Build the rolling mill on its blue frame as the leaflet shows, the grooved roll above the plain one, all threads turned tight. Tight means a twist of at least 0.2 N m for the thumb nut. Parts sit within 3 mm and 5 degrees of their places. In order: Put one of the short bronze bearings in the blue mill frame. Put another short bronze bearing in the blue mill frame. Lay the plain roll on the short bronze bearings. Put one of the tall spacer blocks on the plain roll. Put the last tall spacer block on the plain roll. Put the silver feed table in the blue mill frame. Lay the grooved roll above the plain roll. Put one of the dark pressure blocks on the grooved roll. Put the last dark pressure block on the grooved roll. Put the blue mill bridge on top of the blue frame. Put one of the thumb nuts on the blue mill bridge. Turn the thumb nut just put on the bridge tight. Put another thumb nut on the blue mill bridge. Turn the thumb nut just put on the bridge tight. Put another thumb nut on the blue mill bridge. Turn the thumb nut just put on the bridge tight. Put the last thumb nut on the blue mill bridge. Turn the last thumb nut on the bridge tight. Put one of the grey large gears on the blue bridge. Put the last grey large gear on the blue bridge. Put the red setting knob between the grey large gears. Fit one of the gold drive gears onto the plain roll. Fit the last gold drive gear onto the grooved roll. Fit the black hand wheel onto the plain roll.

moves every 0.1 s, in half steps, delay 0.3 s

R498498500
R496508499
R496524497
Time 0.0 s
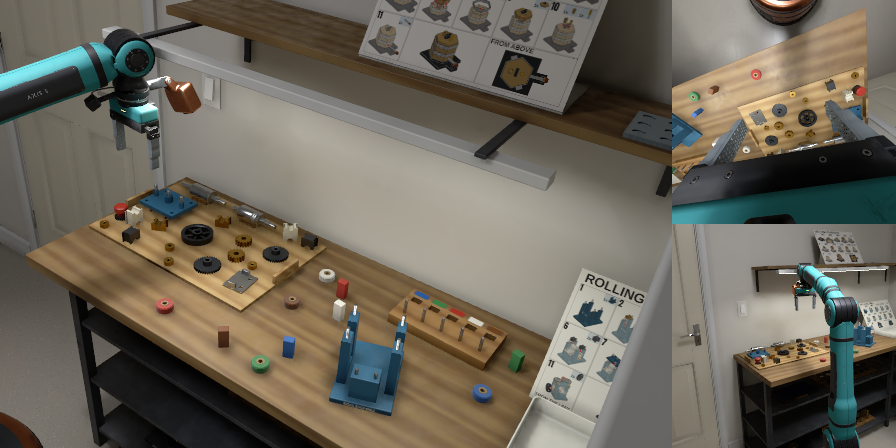C532 R403669566500600500423500564110

R496552497
R496580499
R498598514
R499606534
R502596557
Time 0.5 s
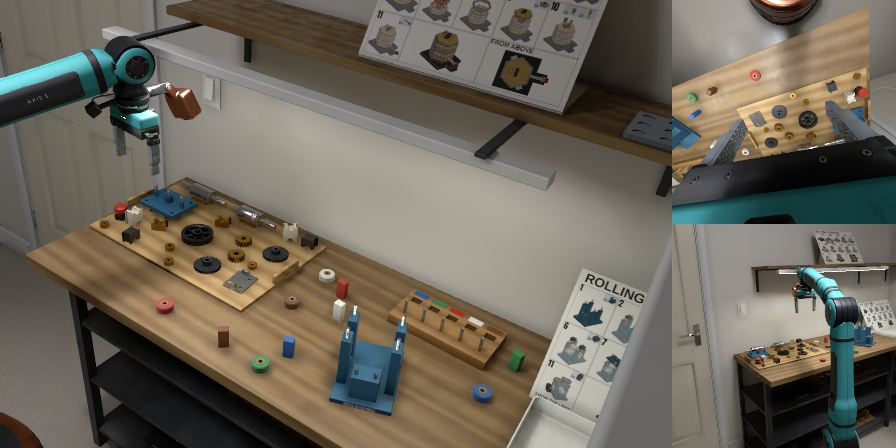C532 R402674566500600500423500564110

R503580575
R505558578
R504540565
R501524545
hold
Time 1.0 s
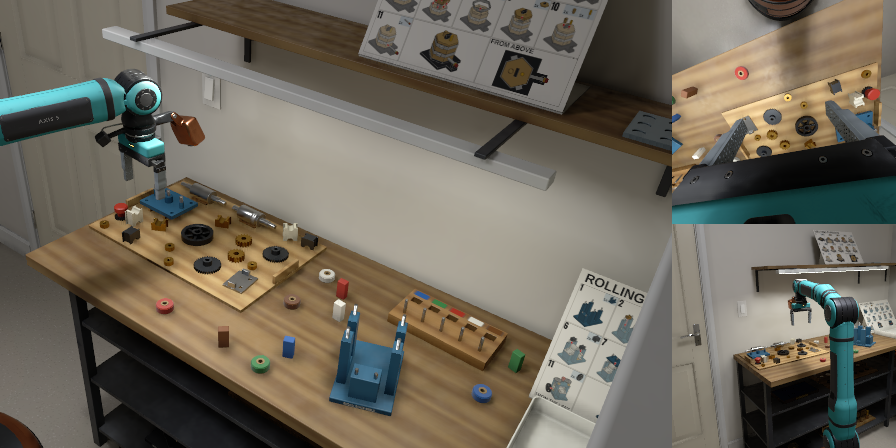C532 R403693576500600499423500564110

hold
hold
hold
hold
hold
R496496497
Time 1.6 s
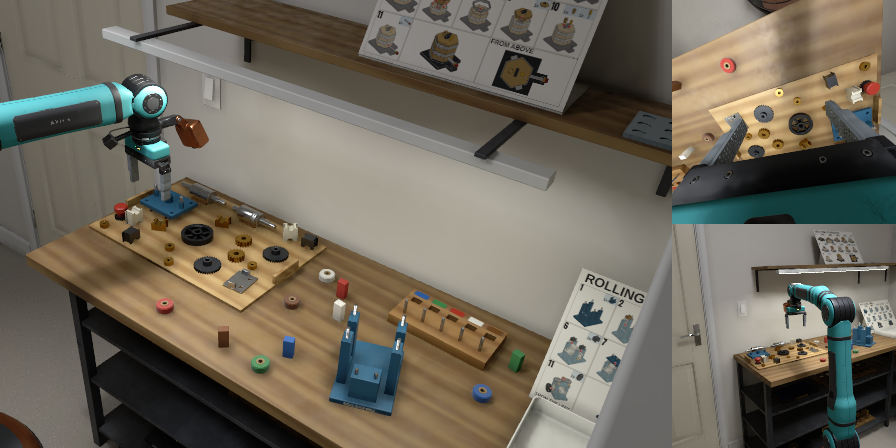C532 R403698583500600500423500564110

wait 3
R498496500
hold
R496496499
R496498499 B500499500
R494498501 B500498500
R494498501 B501498500
R491498503 B501497500
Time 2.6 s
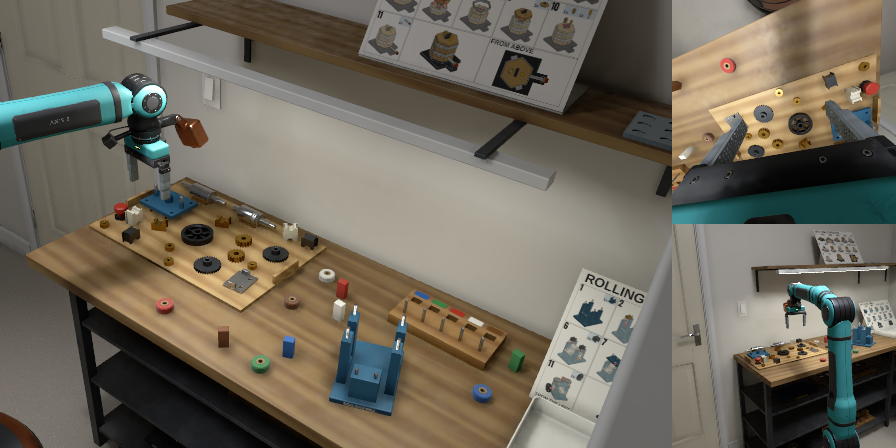C532 R403697583500600500423500564110

R491498503 B501497500
R490498502 B501496500
R490498502 B501496500
R489498504 B501495500
R487496504 B501495500
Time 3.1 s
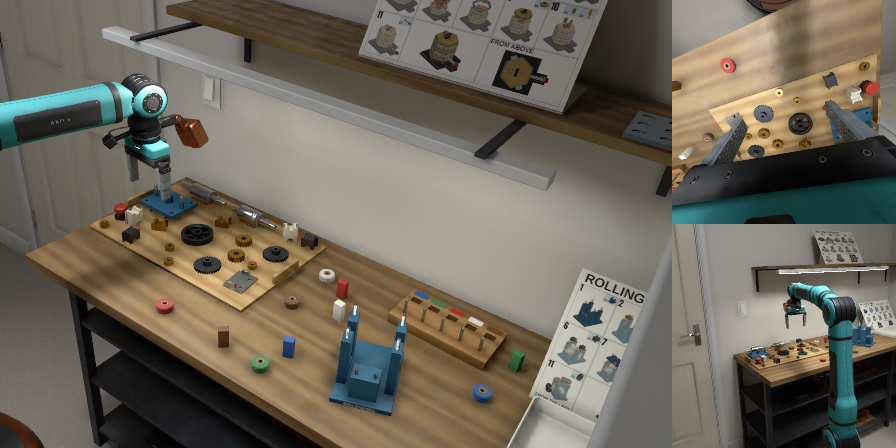C532 R403697583500600500423500564110

R485496506 B501494500
R483498506 B501494500
R483498508 B502493500
R481498507 B502493500
R480498509 B502492500
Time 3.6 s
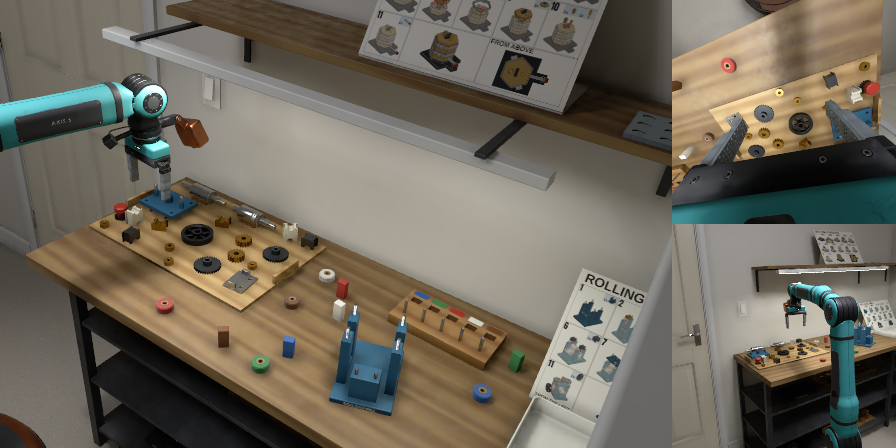C532 R403697583500600500423500564110

R478498509 B502492500
R478498509 B502491500
R478498511 B502491500
R476498509 B502490500
R474498510 B502490500
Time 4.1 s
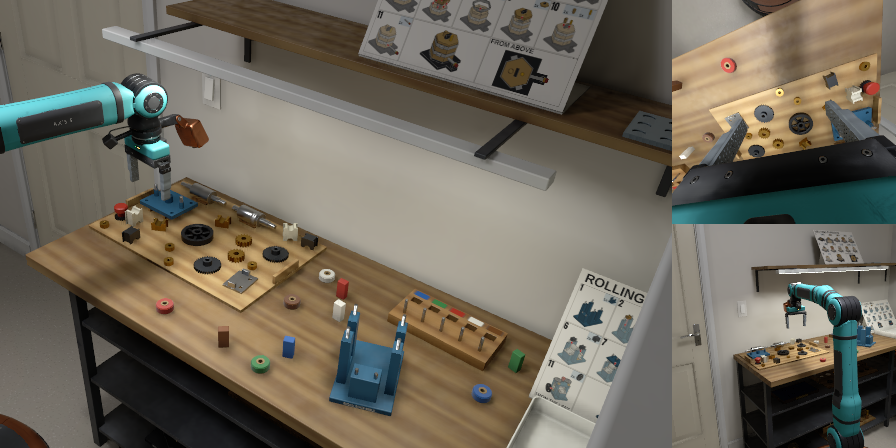C532 R404697583500600500423500564110

R474498510 B502490500
R472498512 B503489500
R472498512 B503488500
R472498514 B503488500
R470496514 B503488500
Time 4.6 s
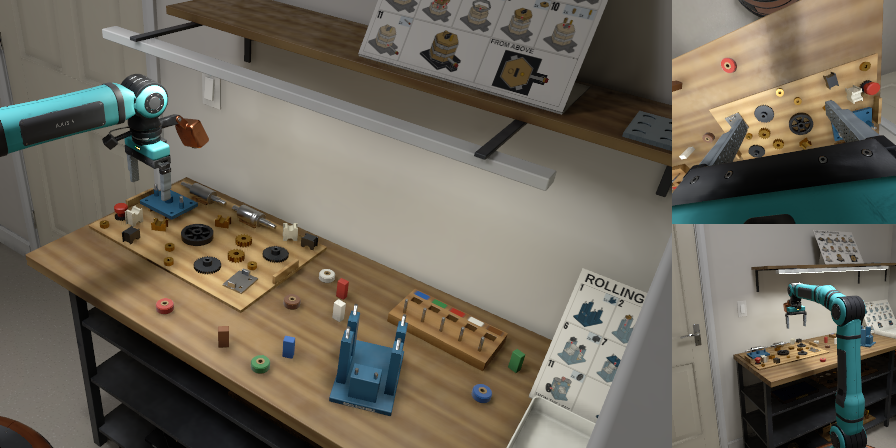C532 R404697583500600500423500564110

R470496514 B503488500
R470498514 B503487500
R467498515 B503487500
R467498515 B503486500
R465498515 B503486500
